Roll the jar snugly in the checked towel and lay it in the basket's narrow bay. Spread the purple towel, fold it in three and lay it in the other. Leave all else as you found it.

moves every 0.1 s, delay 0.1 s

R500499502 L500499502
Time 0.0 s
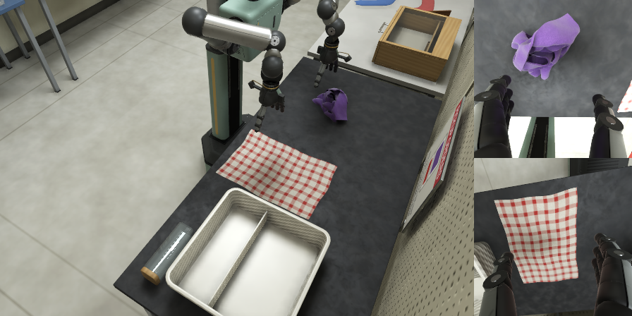C549 R532732503500600499557500582126t500425645i523574647m500574647r477574647e466652538 L600739581500600501443500418126t500576645i523426647m500426647r477426647e610652654

R500497502 L500498502
R500494501e502495499 L500494501e499496498
R499489501e502489499 L499489501e500490498
R499484502e502484499 L499484502e500485498
R500479502e502481499 L499480502e500482498
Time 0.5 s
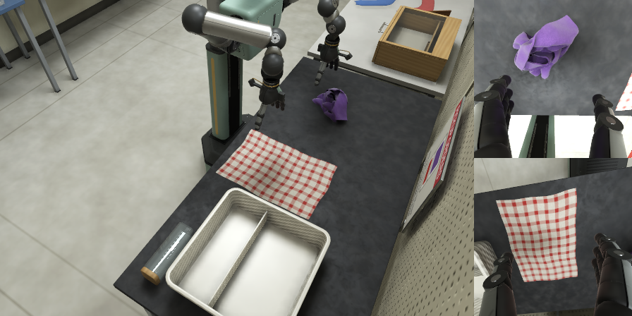C549 R532728503500600500557500582126t500425645i523574647m500574647r477574647e466649538 L600736581500600501443500418126t500576645i523426647m500426647r477426647e609650654

R500475502e503478500 L500476502e498479499
R500473502e503477501 L500473501e497477499
R499474501e503478501 L500475501e498478499
R499478501e502479499 L500479502e499481498
R499480501e502480499 L500480502e500481498
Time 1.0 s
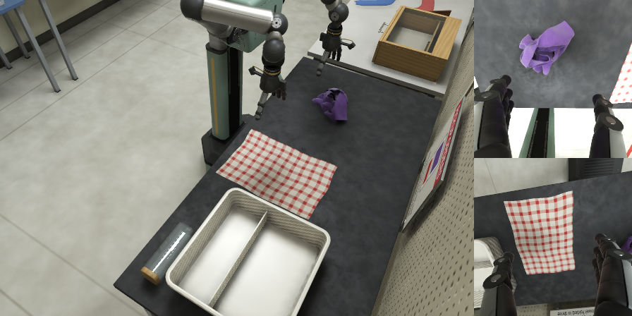C549 R532715503500600500557500582126t500425645i523574647m500574647r477574647e467637539 L600723581500600501443500418126t500576645i523426647m500426647r477426647e609638655

R500479501e502480499 L500479501e500480498
R500478502e502479499 L499478501e499480498
R500478502e502479500 L499478502e499480498
R499479502e502479499 L499479502e499480498
R499479502e502480499 L500479502e500480498
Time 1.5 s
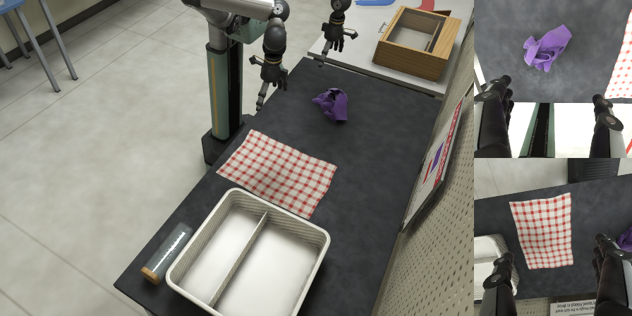C549 R532704503500600500557500582126t500425645i523574647m500574647r477574647e467626539 L600712581500600501443501418126t500576645i523426647m500426647r477426647e609627655

R500478501e502479499 L500478502e500480498
R500477501e503479499 L500478501e499480498
R500477502e503479499 L500478501e499480498
R500479502e502480499 L499479502e499481498
R499480502e502480499 L499480502e500481498
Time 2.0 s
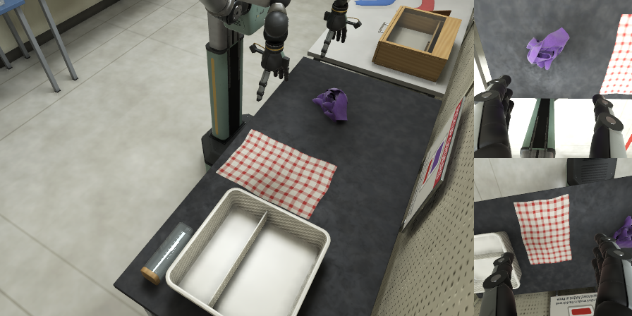C549 R532692503500600500557500582126t500425645i523574647m500574647r477574647e467614539 L600700581500600501443501418126t500576645i523426647m500426647r477426647e609615655

R499480502e502480499 L500480502e500481498
R500478502e502479499 L500479502e499480498
R500479502e502479499 L500479502e499480498
R499479502e502479499 L499479502e500480498
R499481502e502480498 L499481502e501482497
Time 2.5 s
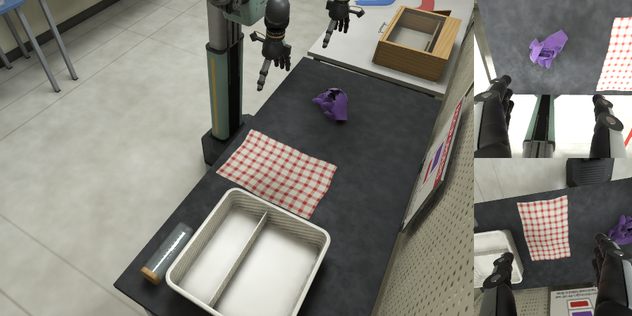C549 R532681503500600500557500582126t500425645i523574647m500574647r477574647e466603539 L600689581500600501443501418126t500576645i523426647m500426647r477426647e609604655

R500485502e502484497 L500486502e501485497
R500491502e502490498 L500491501e500491497
R500495501 Le499497498
hold
hold
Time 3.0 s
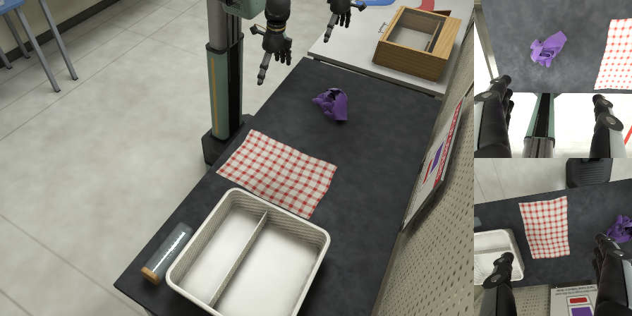C549 R532676502500600500557500582126t500425645i523574647m500574647r477574647e466596538 L600684581500600501443500418126t500576645i523426647m500426647r477426647e610597654

hold
hold
B500497500
B501491501
B503484501
B504477502
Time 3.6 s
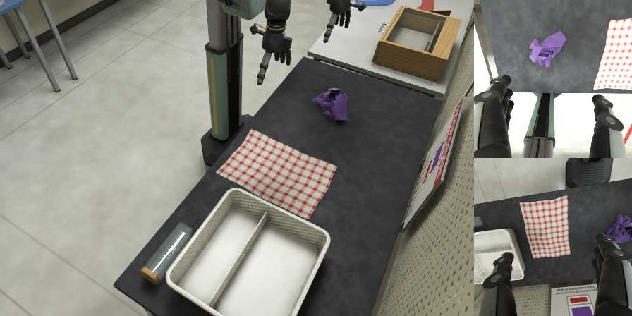C549 R532676501500600499557501582126t500425645i523574647m500574647r477574647e466596537 L599684579500600500443500418126t500576645i523426647m500426647r477426647e609597653

B504471502
B505466503
R498499501 L498499501 B506461503
B507456503
B507452504
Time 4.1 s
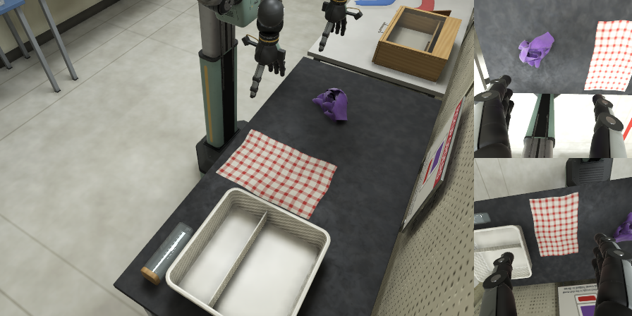C549 R525676484500600499556500583126t500425645i523574647m500574647r477574647e459596521 L591684563500600501444500417126t500576645i523426647m500426647r477426647e601597638

B508448504
B509445504
B509442504
B509439505
B509440505
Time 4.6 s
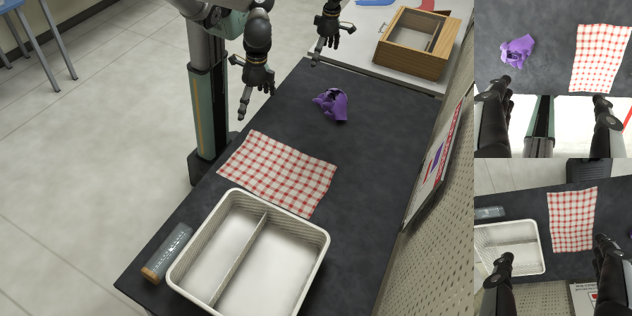C549 R515676457500600500555500583126t500425645i523574647m500574647r477574647e449596494 L580684537500600501445501417126t500576645i523426647m500426647r477426647e589597613

B509439505
B509440505
B509441505
B509442504
B509445504
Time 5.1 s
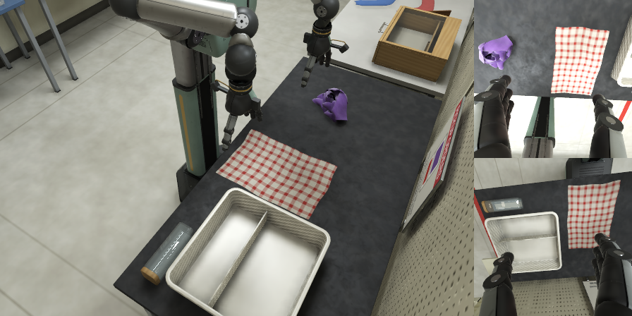C549 R504676427500600500553500584126t500425645i523574647m500574647r477574647e437596462 L568684508500600501446501416126t500576645i523426647m500426647r477426647e575597585

B508448504
B507452504
B507456503
B506461503
B505467503
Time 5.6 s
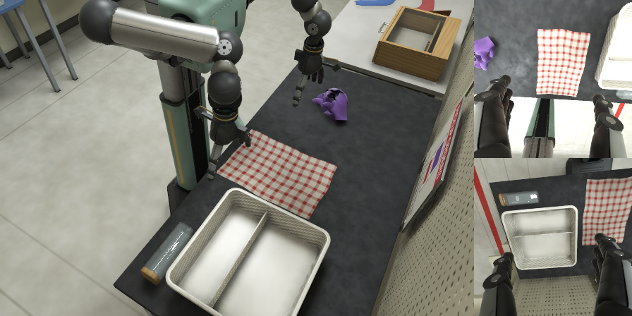C549 R495676402500600500552500585126t500425645i523574647m500574647r477574647e428596436 L558684484500600501448501415126t500576645i523426647m500426647r477426647e564597561

B504473502
B503479501
B502485501
B502491501
hold
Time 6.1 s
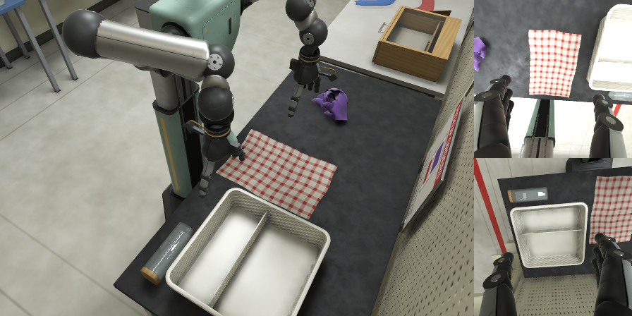C549 R492676391500600500552500586126t500425645i523574647m500574647r477574647e424596423 L554684473500600501448501414126t500576645i523426647m500426647r477426647e559597549

hold
hold
hold
hold
hold
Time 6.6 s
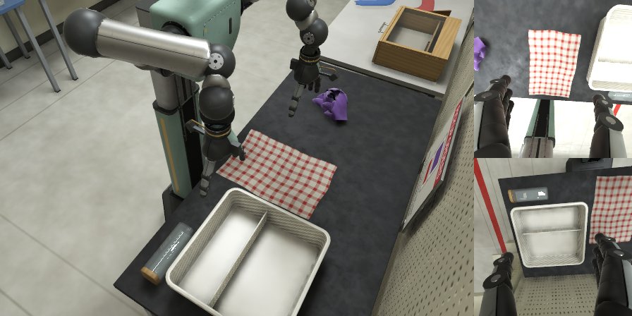C549 R492676391500600499552500586126t500425645i523574647m500574647r477574647e424596422 L554684474500600501448500414126t500576645i523426647m500426647r477426647e559597548

hold
hold
hold
R496503502499497500500t500502500i500498500m500498500r500498500 L498503506500497500500t500497500i500503500m500503500r500503500
R492509501498494500500t500506500i500494500m500494500r500494500e494500502 L496509510500493500500t500494500i500506500m500506500r500506500
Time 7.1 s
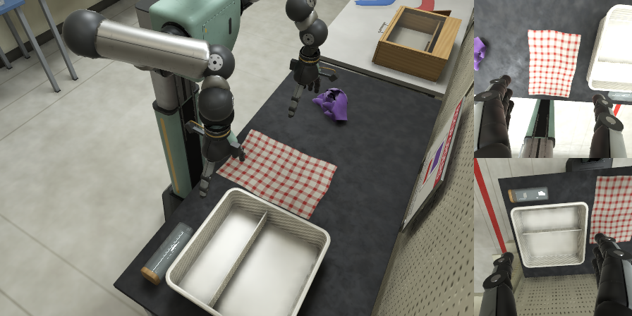C549 R492676391500600499551500586126t500425645i523574647m500574647r477574647e424596422 L554684473500600501449501414126t500576645i523426647m500426647r477426647e559597547

R486516500498489499500t500509500i500491500m500491500r500491500e490497506 L493516516500488500500t500491500i500509500m500509500r500509500
R482520500497485499500t500511500i500490500m500490500r500490500e486497508 L491520521500484500500t500489500i500510500m500510500r500510500
R480523501496483499500t500510500i500489500m500489500r500489500e482504504 L490523525500482500500t500490500i500511500m500511500r500511500
R479524501496483499500t500508500i500489500m500489500r500489500e480511499 L491523524499482500500t500492500i500511500m500511500r500511500
R479525500496483499500t500506499i500489499m500489499r500489499 L491523524500482500500t500494500i500511500m500511500r500511500
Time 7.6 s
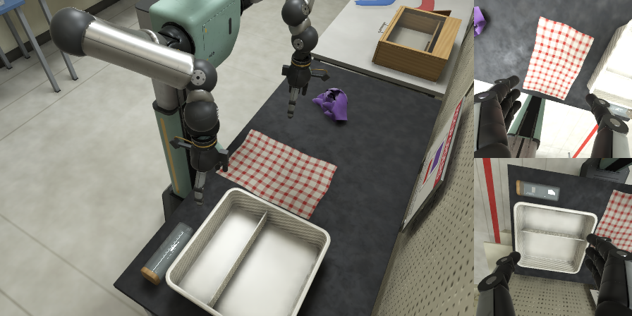C549 R483687390502600495528505596104t500438646i523560647m500560647r477560647e416596424 L550694483500600501474501404104t500562645i523440647m500440647r477440647e566602552

R479525499496483499500t500506499i500491499m500491499r500491499 L490523523500482500500t500494500i500511500m500511500r500511500
R480525499496482499500t500506500i500496500m500496500r500496500 L490524523500481500500t500494500i500504500m500504500r500504500
R479525500496482499500t500507499i500498500m500498500r500498500 L491524524500481500500t500493499i500504500m500504500r500504500
R480524500496483499500t500501500i500497500m500497500r500497500 L491523524500482500500t500492499i500504500m500504500r500504500
R479524500496483500500t500511501i500491500m500491500r500491500 L491524525500482500500t500499500i500501500m500501500r500501500
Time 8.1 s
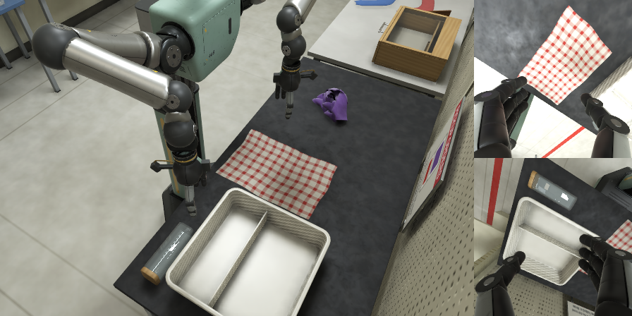C549 R472702389507599489495511599087t500446645i523550646m500550646r477550646e403605424 L545708495500600500509500400085t500554645i523451647m500451647r477451647e575611558

R479524500497483500500t500500499i500499500m500499500r500499500 L491524524500482500500t500490500i500508500m500508500r500508500
R479525500497483499500t500503499 L491524524500482500500t500499500i500502500m500502500r500502500
R479525499496483499500t500500499i500504500m500504500r500504500 L490524524500482500500t500496500e507514503
R479525500496483499500 L490523524500482500500t500494500i500503500m500503500r500503500e506513503
R479524500496483499500 L490523523500481500500t500483498i500508499m500508499r500508499
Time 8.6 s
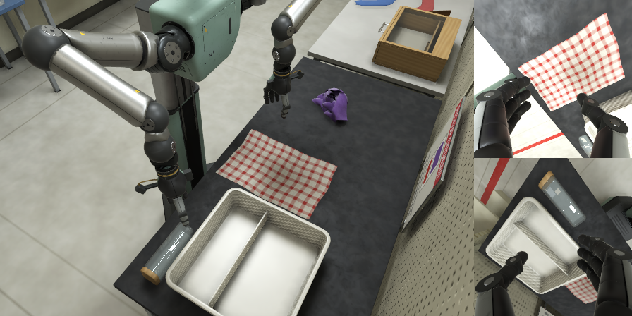C549 R461716387512598486464518592081t500449645i523548646m500548646r477548646e394608428 L540721508500600500542500409075t500549645i523456647m500456647r477456647e580620561

R479524500496483499500 L491524524500481500500t500499500i500499500m500499500r500499500
R480524499496483499500 L491523524500482500500i500496500m500496500r500496500
R480525499496482499500 L491524524500482500500
R480525499496482499500 L491524523500482500500
R480524499496483499500 L491524523500482500500
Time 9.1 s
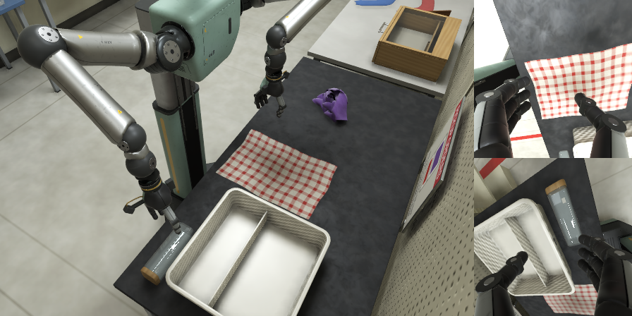C549 R450730386519597484436524573082t500449645i523549646m500549646r477549646e390610431 L534734520500600500571500430073t500546645i523455647m500455647r477455647e584629563

R479525500497483499500 L491525522500483499500
R480526500497484499500 L493527520500486499500
R485529500497487499500 L496527512500492500500e502521497
R490531501498491499500 L499525505500497500500
R495527501 L500515502
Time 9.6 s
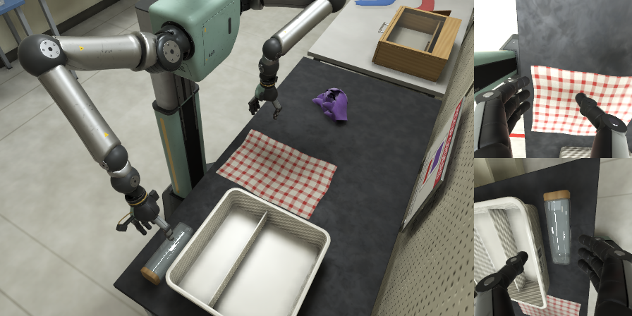C549 R440746385525596485419529551082t500449645i523549646m500549646r477549646e389614429 L531749529500600500586500449074t500546645i523455647m500455647r477455647e586642562

R498520500
R500510501499500500500
hold
hold
hold
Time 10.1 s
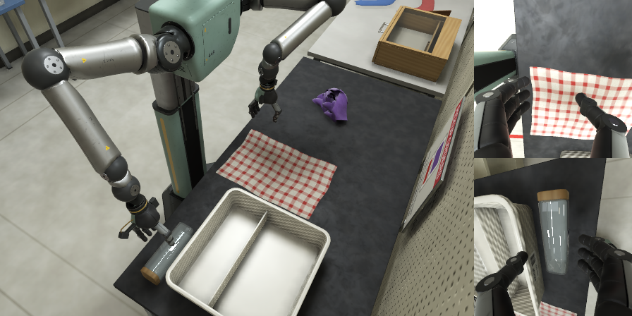C549 R439753385525596485418529549082t500449645i523549646m500549646r477549646e390620425 L531751529500600500586500449074t500546645i523455647m500455647r477455647e586645561

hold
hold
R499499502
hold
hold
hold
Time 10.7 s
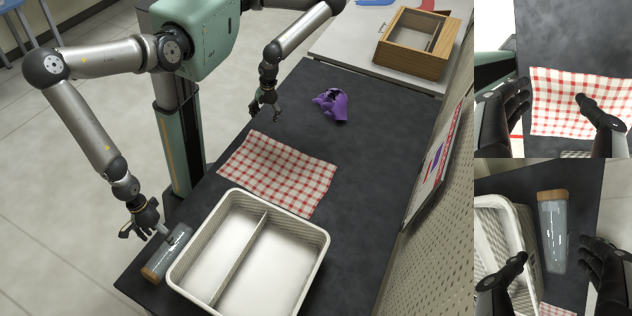C549 R439753385525596485418529549082t500449645i523549646m500549646r477549646e390620425 L531751529500600500586500449074t500546645i523455647m500455647r477455647e586645561

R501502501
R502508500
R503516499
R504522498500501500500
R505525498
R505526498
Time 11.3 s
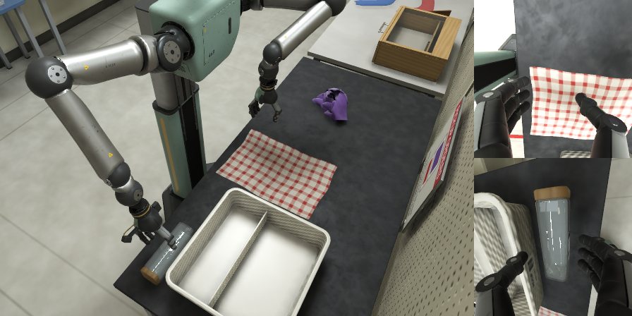C549 R441760384525596485418529550082t500449645i523549646m500549646r477549646e392626421 L531751529500600500586500449074t500546645i523455647m500455647r477455647e586645561

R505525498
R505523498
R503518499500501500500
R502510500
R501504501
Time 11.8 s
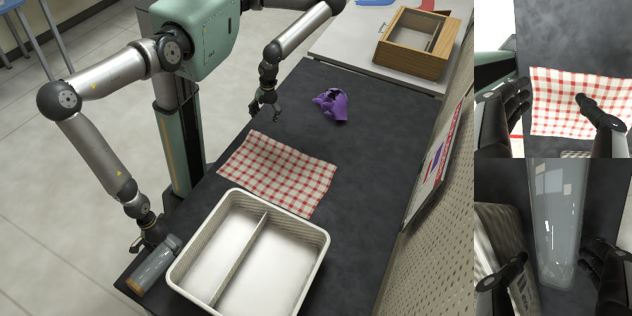C549 R443773383525596485419529550082t500449645i523550646m500549646r477549646e395637415 L531751529500600500586500449074t500546645i523455647m500455647r477455647e586645561

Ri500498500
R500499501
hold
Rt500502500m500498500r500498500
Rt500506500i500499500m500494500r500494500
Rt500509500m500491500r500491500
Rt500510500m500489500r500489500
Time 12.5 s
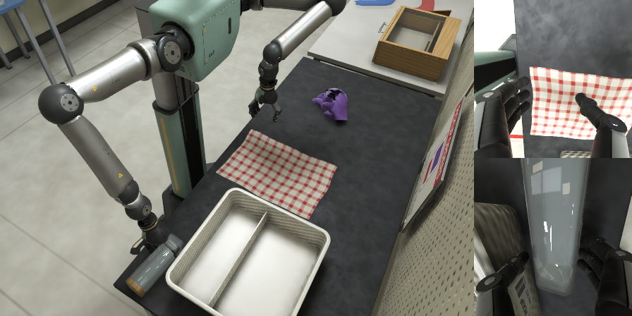C549 R443775383525596485419529551077t500452645i523550646m500547646r477546646e395639415 L531751529500600500586500449074t500546645i523455647m500455647r477455647e586645561

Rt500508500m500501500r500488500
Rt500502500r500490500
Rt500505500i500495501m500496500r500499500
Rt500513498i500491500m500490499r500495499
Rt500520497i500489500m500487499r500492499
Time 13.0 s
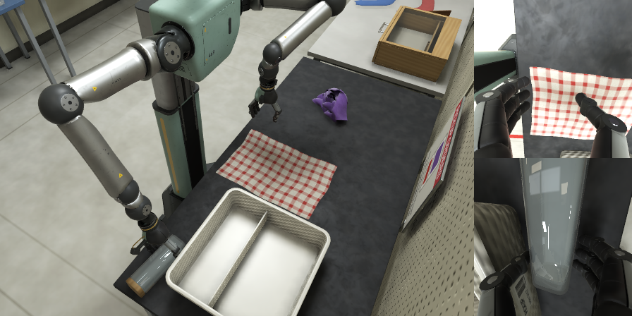C549 R444775383525596485419529550068t500457645i523547647m500543646r477539647e395639415 L531751529500600500586500449074t500546645i523455647m500455647r477455647e586645561

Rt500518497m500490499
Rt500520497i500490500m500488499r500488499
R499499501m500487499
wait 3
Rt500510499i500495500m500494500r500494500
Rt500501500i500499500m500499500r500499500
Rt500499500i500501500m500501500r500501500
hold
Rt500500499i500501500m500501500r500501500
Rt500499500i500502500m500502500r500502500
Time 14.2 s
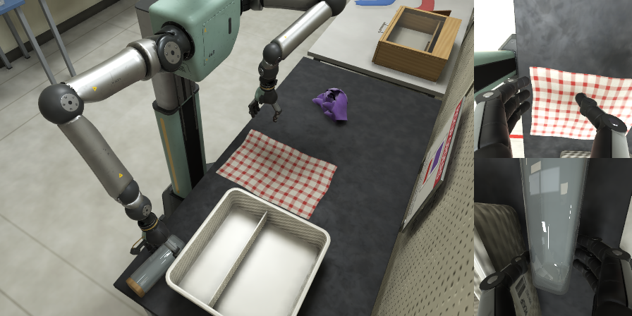C549 R443775383525596485419529551068t500457645i523545647m500543646r477540647e395639415 L531751529500600500586500449074t500546645i523455647m500455647r477455647e586645561

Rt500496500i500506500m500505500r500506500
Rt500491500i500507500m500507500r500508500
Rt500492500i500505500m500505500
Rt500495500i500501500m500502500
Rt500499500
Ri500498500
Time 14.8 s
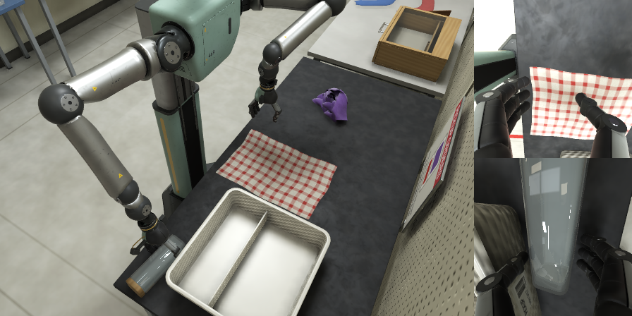C549 R443775383525596485419529551081t500450645i523551647m500549647r477548647e395639415 L531751529500600500586500449074t500546645i523455647m500455647r477455647e586645561

Ri500497500
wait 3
R497499497499501500500
R492499491499503499500
R488499486500505499500
R485499483500506500500
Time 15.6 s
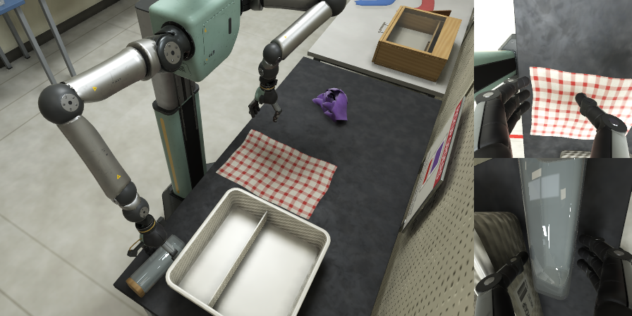C549 R441775380525595483421530553081t500450645i523549647m500549647r477548647e395639415 L531751529500600500586500449074t500546645i523455647m500455647r477455647e586645561

R485499484499506500500
R489499488499504500500
R493499493500502500500
R498499499500501500500
hold
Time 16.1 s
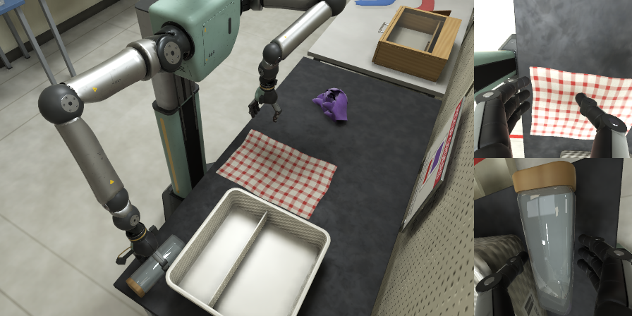C549 R436775372524595481425530559081t500450645i523549647m500549647r477548647e395639415 L531751529500600500586500449074t500546645i523455647m500455647r477455647e586645562

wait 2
Rt500503500i500497500m500496500r500497500
Rt500506500i500494500m500493500r500494500
Rt500510500i500491500m500490500r500490500
Rt500510500i500489500m500489500r500489500
Rt500508500i500488500m500488500r500488500
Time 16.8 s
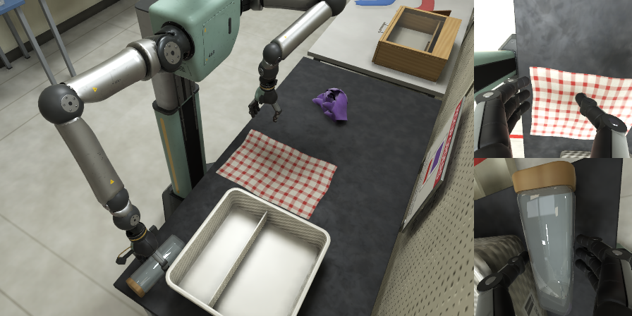C549 R436775373524595481425530559071t500454645i523544647m500543647r477543647e395639415 L531751529500600500586500449074t500546645i523455647m500455647r477455647e586645562

Rt500502500i500499500m500499500r500499500
Rt500511499i500498499m500497499r500497499
Rt500519498i500495499m500495499r500495499
Rt500521497i500492499m500492499r500492499
R499499501t500521497i500490499m500489499r500489499
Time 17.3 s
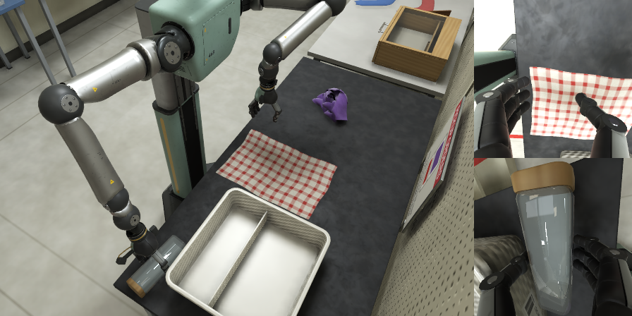C549 R436775373524595481425530559065t500457645i523541647m500540647r477540647e395639415 L531751529500600500586500449074t500546645i523455647m500455647r477455647e586645562

Ri500489499m500488499r500488499
hold
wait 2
R499490503
R500478505
R502463507
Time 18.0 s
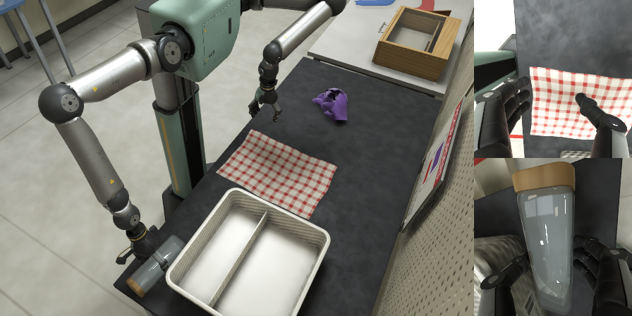C549 R435774373523595481425530559063t500459645i523540647m500539647r477539647e395638415 L531751529500600500586500449074t500546645i523455647m500455647r477455647e586645561

R503451510e489467518
R507451514
R513457517500499500500
R521468519
R529478521500498500500
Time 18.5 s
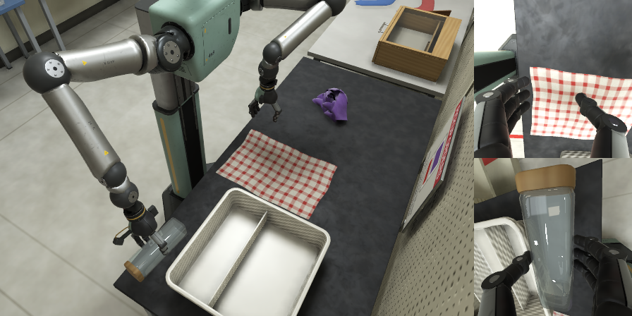C549 R439752379523595481425530558062t500460645i523540647m500539647r477539647e390621424 L531751529500600500586500449074t500546645i523455647m500455647r477455647e586645562

R537487526
R542493529500498500500
R544495531501497500500
R543496531501497500500
R543496530500498500500
